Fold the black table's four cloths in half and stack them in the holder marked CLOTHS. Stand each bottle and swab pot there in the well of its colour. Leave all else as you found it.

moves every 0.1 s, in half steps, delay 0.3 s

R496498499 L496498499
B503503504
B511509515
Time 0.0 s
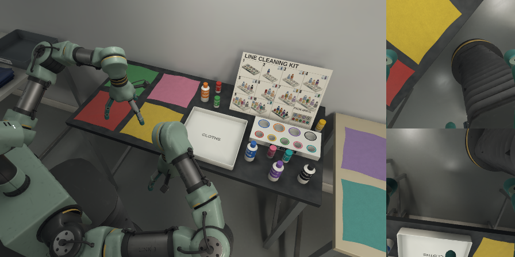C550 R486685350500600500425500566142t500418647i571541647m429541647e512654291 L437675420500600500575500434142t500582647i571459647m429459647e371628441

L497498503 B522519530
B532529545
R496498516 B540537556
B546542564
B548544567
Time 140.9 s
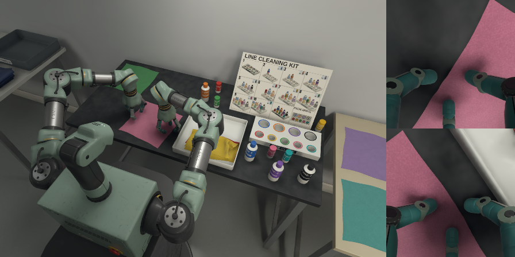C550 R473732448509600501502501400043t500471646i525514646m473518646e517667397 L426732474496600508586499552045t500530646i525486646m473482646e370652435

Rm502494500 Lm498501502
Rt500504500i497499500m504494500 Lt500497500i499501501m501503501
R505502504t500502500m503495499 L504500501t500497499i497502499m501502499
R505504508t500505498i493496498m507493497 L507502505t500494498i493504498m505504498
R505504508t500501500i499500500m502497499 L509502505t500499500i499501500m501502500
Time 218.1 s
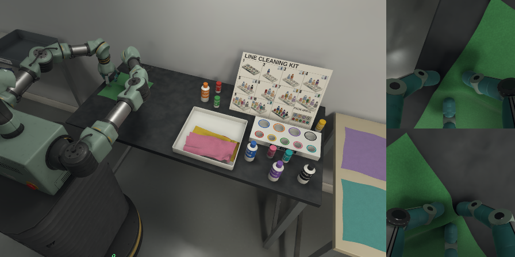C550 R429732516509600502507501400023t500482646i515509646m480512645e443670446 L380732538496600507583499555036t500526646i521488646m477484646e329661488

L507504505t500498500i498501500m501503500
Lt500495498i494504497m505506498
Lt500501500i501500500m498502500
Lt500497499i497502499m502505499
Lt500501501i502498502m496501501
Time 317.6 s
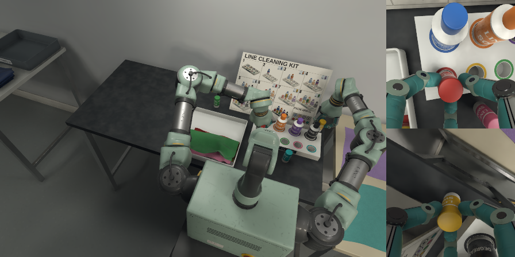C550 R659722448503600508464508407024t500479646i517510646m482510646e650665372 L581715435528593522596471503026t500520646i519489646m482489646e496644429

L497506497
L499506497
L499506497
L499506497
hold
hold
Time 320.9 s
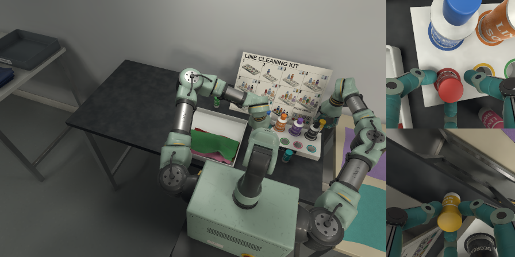C550 R659722448503600508464508407024t500479646i517510646m482510646e650665372 L581722434528593522596471503041t500529646i525485646m475486646e497648430

L498466499
L498456499
R497490497 L496450499
R500478496 L494448500
R501466492499500497500 L487450506500498500500
R502458488497500497500 L476454512499494502500
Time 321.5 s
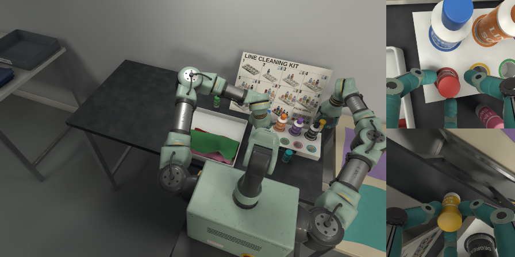C550 R659722448503600508464508407024t500479646i517510646m482510646e650665372 L581717434528593523596471503041t500529646i525485646m475486646e497646429

R503456482 L463460518498490506500
R507456477 L454466525498486506500
R509458465e519484479 L445472531497484507500
R515460456t500510496i488492495m512493495e527488470 L440474535497484507500e464478493
R514464447 L438476538495482509500e466482493
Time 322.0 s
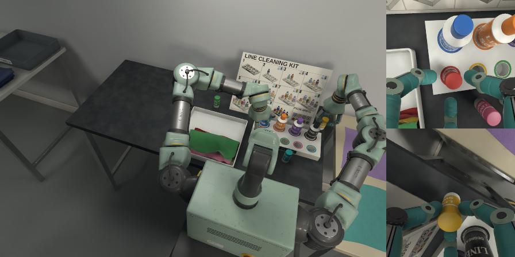C550 R659716446504600507464508407024t500479646i517510646m482510646e650662372 L578709437526594523596472506041t500529646i525485646m475486646e493640428

R510470440 L440478544495482507500
R503474435500498500500 L442484551493480506500
R495482430500496500500 L444490558493478506500
R486486426497492501500 L446494563493478506500
R480492424497492501500 L447496565493478506500
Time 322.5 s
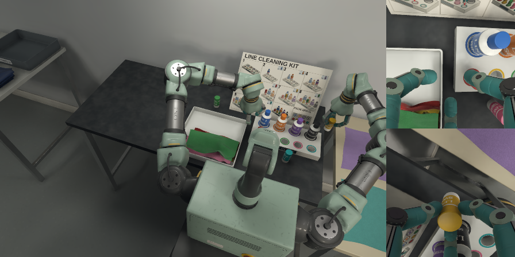C550 R662709438505600507464508407024t500479646i517510646m482510646e656658364 L566704444519596523596477518041t500529646i525485646m475486646e486636426

R474492424499490502500 L448498568496478505500
R467494425500492500500 L448498568494476504500
R455494433500490500500i487494493m513493493 L446498567494476504500
R442496444500488500500 L446498567493476506500
R430496454497488501500i485495493 L446498567493478506500
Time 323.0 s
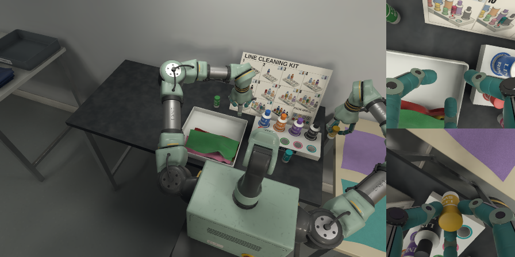C550 R659708424504600507468508405024t500480645i518508647m482510647e665657351 L556704457512597521593482533041t500529646i525485646m475486646e481637426

R423498460497486501500 L448498568496478505500
R419498467497488501500 L449498566496478505500
R417498477500488500500i485496493 L449498566496478505500
R416498489500490500500 L450498564494478504500
R417498505500490500500 L452500563494478504500
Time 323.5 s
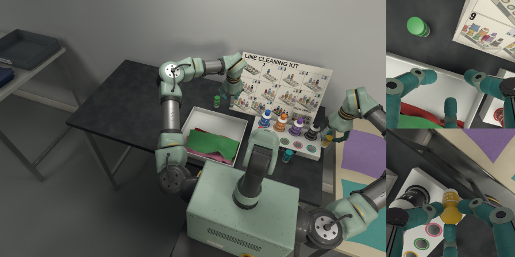C550 R648707414504600506476507403024t500481645i518508646m481509646e669658344 L546704470506598518587486547041t500529646i525485646m475486646e480638427

R417498515500492500500t500507497m515495494 L456506558494480504500
R416498524500492500500 L464516555497486503500
R417498526499494502500 L473528548499492502500
R420498525499494502500 L482538540
R422498524499494502500i484496493m516495493 L488544532
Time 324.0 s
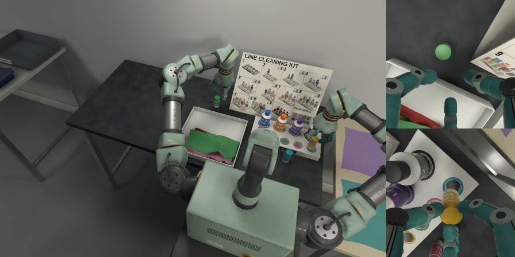C550 R632707413504600507482507402024t500481645i518509646m481510646e667657349 L537704483500599514579491560041t500529646i525485646m475486646e482641428

R422498524502494501500 L491550522
R424500525502494501500 L495550513
R426500525502494501500 L496550505
R432500526 L498546499
R436500527 L499542497
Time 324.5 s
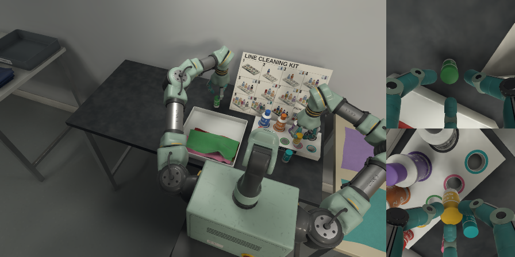C550 R617708419503600507486507401024t500481645i518509646m481510646e660657359 L534713490500599514578492562041t500529646i525485646m475486646e485647430

R442502527 L500534496
R446502529
R451506526
R454508525
R462512522t500506497i484497493m516496493
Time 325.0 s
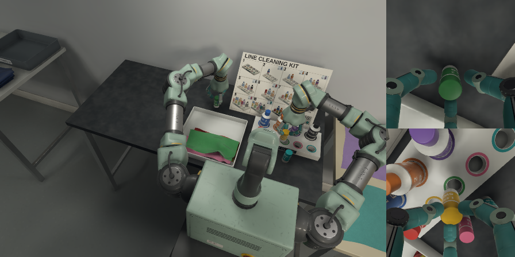C550 R604708424502600507489507401024t500481645i518510646m481510646e652657369 L534721491499599514578492562041t500529646i525485646m475486646e485652432

R468518518
R479518511
R487512506
hold
Rt500504498
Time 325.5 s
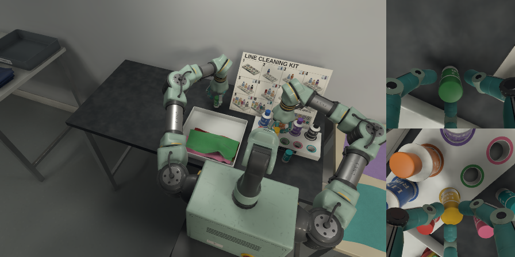C550 R596711429502600507489507401024t500482645i518510646m481510646e645658375 L534722491500599514578492562041t500529646i525485646m475486646e484653432

hold
hold
Rt500504499m517496493
hold
L501498496
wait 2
Rt500502499i492498497m509498497
Rt500500499i499500500m501500500
Rt500498500i501501500m499501500
Rt500497500i502501500m498501500
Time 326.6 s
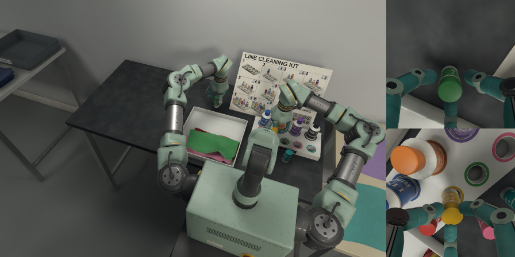C550 R595712430502600507489507401024t500482645i518510646m481511647e644659376 L534722490500599514578492562041t500529646i525485646m475486646e485653432

Ri502501500m498501500
hold
R499498497t500499500
hold
R499500497
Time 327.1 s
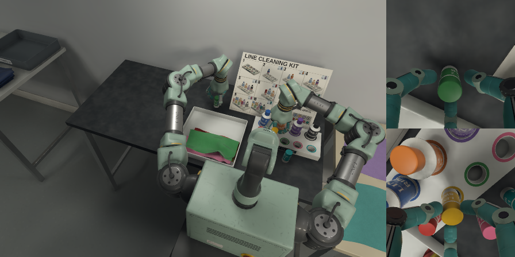C550 R595712430502600507489507401029t500479645i520512647m479512647e644659376 L534722490500599514578492562041t500529646i525485646m475486646e485653432

R499504497
R501508498
R501512498
R503514499
R501516498
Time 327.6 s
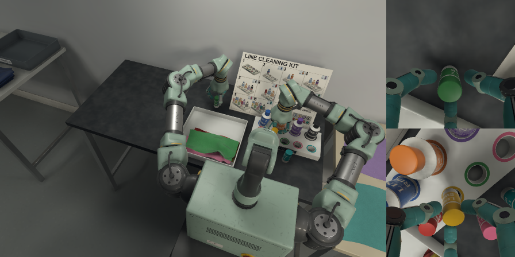C550 R595712430502600507489507401031t500478645i521512647m478512647e644659376 L534722490500599514578492562041t500529646i525485646m475486646e485653432

R501516498e498520506
R501514498e498520506
R501510498
hold
hold
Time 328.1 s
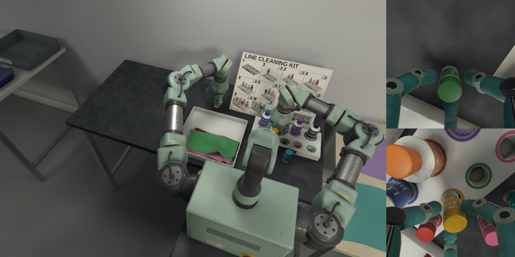C550 R595716430502600507489507401031t500478645i521512647m478513647e644661377 L534722490500599514578492562041t500529646i525485646m475486646e485653432

hold
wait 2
R501498498
R503498499
hold
hold
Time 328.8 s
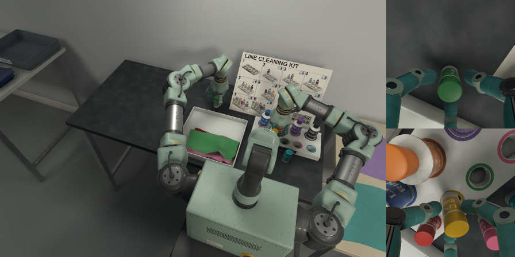C550 R595717430502600507489507401031t500478645i521512647m478513647e644663377 L534722490500599514578492562041t500529646i525485646m475486646e485653432

hold
R501498498
Rt500500502i496498500m505498500
Rt500501502i496497500m506497500
Rt500502501i495497500m503499499
Rt500500499i498499499m503499499
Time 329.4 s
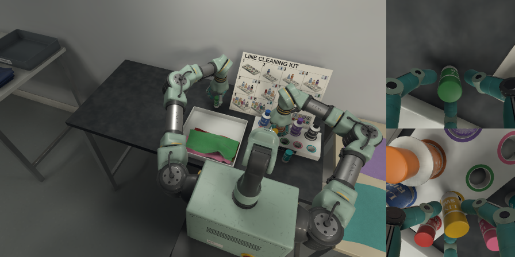C550 R595717430502600507489507401031t500478645i521512647m478513647e644663377 L534722490500599514578492562041t500529646i525485646m475486646e485653432

Rt500504498i492496496m509495496
Rt500510495i484491491m518490491
Rt500517492i476487486m526486485
Rt500516492i475488485m526487485
Ri475489486
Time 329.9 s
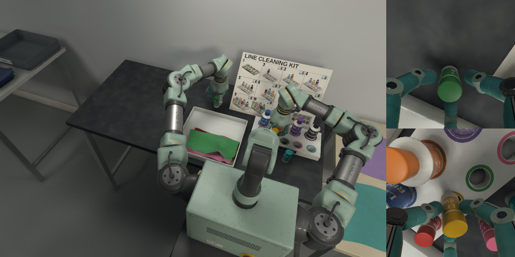C550 R596717430502600507489507401028t500479646i519510647m479511647e644663377 L534722490500599514578492562041t500529646i525485646m475486646e485653432

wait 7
R501494498498500499500
R501490498496500500500
R501488498493500502500
R501490498490500505500
R500492500487500506500
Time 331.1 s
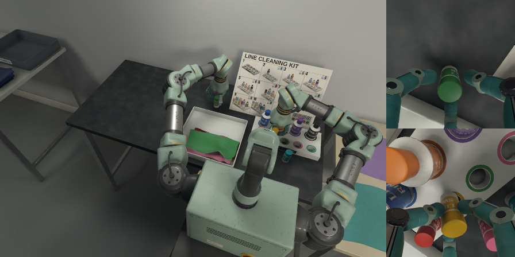C550 R596717430502600507489507401023t500482645i519508646m481509646e644663377 L534722490500599514578492562041t500529646i525485646m475486646e485653432

R500494500483500506500
R500494500483500506500
R502494501483500506500i475490486m525489486
R501494503485500507500
R502494501485500507500
